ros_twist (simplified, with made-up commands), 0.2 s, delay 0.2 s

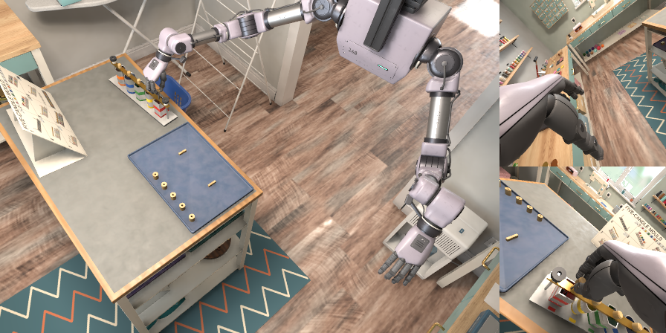R 494 -672 153, 1 3 -100, 100 -6 1, 7, tips 15 35 124, 21 58 125, 5 58 125, -12 43 55, -28 41 51. L 592 425 292, 0 0 -100, -100 0 0, 96, tips 15 12 123, 26 -105 124, 5 -106 125, -16 -106 122, -40 -102 103. Base. Camera 1221 274 1292, -49 -30 -82, -62 78 9

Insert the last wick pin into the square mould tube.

right_twist: {linear: {x: 0.002, y: -0.001, z: -0.045}, angular: {x: 0.00, y: 0.00, z: 0.00}}
right_gripper: {position: 0.000}
right_thumb: {thumb_x: 0.000, thumb_y: 0.000, thumb_z: 0.000}
right_index: {index_x: 0.000, index_y: 0.000, index_z: 0.000}
right_middle: {middle_x: 0.000, middle_y: 0.000, middle_z: 0.000}
right_ring: {ring_x: 0.000, ring_y: 0.000, ring_z: 0.000}
right_little: {little_x: 0.000, little_y: 0.000, little_z: 0.000}
left_twist: {linear: {x: 0.000, y: 0.000, z: 0.000}, angular: {x: 0.00, y: 0.00, z: 0.00}}
left_gripper: {position: 0.096}
left_thumb: {thumb_x: 0.000, thumb_y: 0.000, thumb_z: 0.000}
left_index: {index_x: 0.000, index_y: 0.000, index_z: 0.000}
left_middle: {middle_x: 0.000, middle_y: 0.000, middle_z: 0.000}
left_ring: {ring_x: 0.000, ring_y: 0.000, ring_z: 0.000}
left_little: {little_x: 0.000, little_y: 0.000, little_z: 0.000}
cmd_vel: {linear: {x: 0.000, y: 0.000}, angular: {z: 0.00}}
